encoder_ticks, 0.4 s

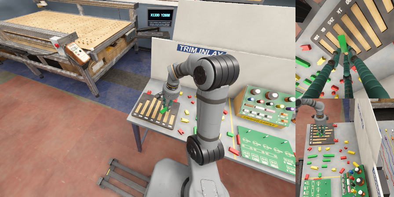R joints -14 -22 19 114 -14 55 22, 474 226 58, 0 0 -100, 1 100 0, 27. Torso joints 704. Base. Camera 12 196 680, 60 23 -77, 35 -94 0
1888,1802,2266,3343,1885,2671,2293,27,704,0,0,2048

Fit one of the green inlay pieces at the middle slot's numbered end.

1846,1736,2304,3289,1888,2690,2090,24,704,0,0,2048
